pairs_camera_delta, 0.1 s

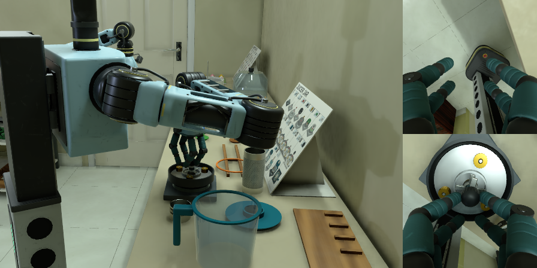R -41 76 1133, -6 96 27, 71 23 -66, 21, tips 18 -18 131, 19 19 132, -19 15 131, -19 -15 131. L -278 -156 1464, -2 95 30, 85 18 -50, 42, tips 18 29 131, 19 -29 131, -19 -29 131, -19 29 131. Base. Camera 521, 2 -95 -31

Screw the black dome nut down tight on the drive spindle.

R: position x=+0 y=+0 z=+0 grip=-17 thumb thumb_x=+0 thumb_y=+14 thumb_z=-7 index index_x=+0 index_y=-23 index_z=-11 middle middle_x=+0 middle_y=-20 middle_z=-10 ring ring_x=+0 ring_y=+20 ring_z=-10 | L: position x=+0 y=+0 z=+0 grip=+1 thumb thumb_x=+0 thumb_y=+0 thumb_z=+0 index index_x=+0 index_y=+0 index_z=+0 middle middle_x=+0 middle_y=-1 middle_z=+0 | base forward=+0 left=+0 turn_left=+0.0
